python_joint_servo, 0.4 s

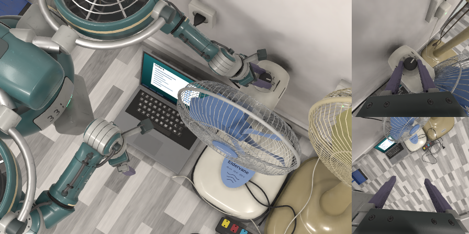R joints 91 13 -72 99 95 -101 -145, 296 3 860, -1 11 -99, 78 -61 -8, 80. L joints 36 42 -50 52 26 -47 -106, 439 447 574, 41 39 -82, 77 -63 8, 37. Torso joints 385. Camera 643 -178 2172, -21 23 -95, 84 54 -6
right.servo_j([1.593, 0.232, -1.263, 1.720, 1.662, -1.764, -2.537])
right.gripper.move(0.080)
left.servo_j([0.630, 0.730, -0.869, 0.913, 0.450, -0.818, -1.847])
left.gripper.move(0.037)
torso.move(0.385)

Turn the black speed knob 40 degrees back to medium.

right.servo_j([1.593, 0.232, -1.263, 1.721, 1.662, -1.764, -2.536])
left.servo_j([0.626, 0.734, -0.868, 0.917, 0.453, -0.815, -1.847])
left.gripper.move(0.035)
